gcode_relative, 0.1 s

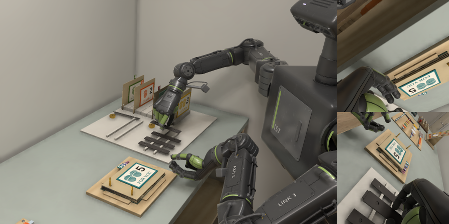R 342 -398 918, 9 -8 -99, 62 79 0, 8, tips 18 30 107, 18 62 108, 6 44 65, -10 41 58, -21 41 52. L 357 -142 939, 83 -56 -1, 7 9 99, 15, tips 16 -32 124, 24 -62 125, 6 -61 126, -10 -40 66, -22 -39 60. Base. Camera 567 738 1528, -18 -89 -42, -98 17 7

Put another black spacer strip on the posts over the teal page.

T1 G91 G1 X15.0 Y22.6 Z2.4 A0.0 B0.0 C0.0 S0.0
T2 G91 G1 X0.4 Y-0.1 Z-0.2 A0.0 B0.0 C0.0 S14.7
